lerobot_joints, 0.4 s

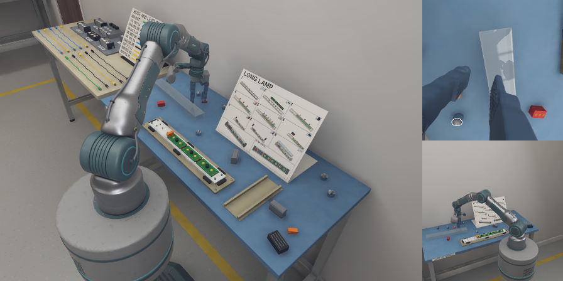R joints -28 54 68 6 62 -33, 616 336 63, -11 4 -99, -85 52 12, 38. Torso joints 200. Base. Camera -191 -643 853, 53 56 -64, 73 -68 1
{"j1.pos": -28.0, "j2.pos": 54.4, "j3.pos": 68.0, "j4.pos": 5.8, "j5.pos": 62.1, "j6.pos": -33.5, "grip.pos": 42, "t1.pos": 199.6, "forward.pos": 0.0, "left.pos": 0.0, "turn_left.pos": 0.0}

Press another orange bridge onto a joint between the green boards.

{"j1.pos": -27.5, "j2.pos": 69.2, "j3.pos": 41.5, "j4.pos": 5.7, "j5.pos": 72.2, "j6.pos": -24.7, "grip.pos": 42, "t1.pos": 199.6, "forward.pos": 0.0, "left.pos": -0.1, "turn_left.pos": 0.0}
